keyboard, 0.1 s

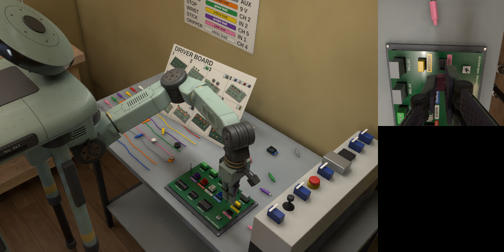R 128 894 749, -1 100 0, -73 0 -68, 9. Base. Camera 995, 0 63 77, 100 0 0

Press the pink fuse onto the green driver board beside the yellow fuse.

> f10 s2 x9
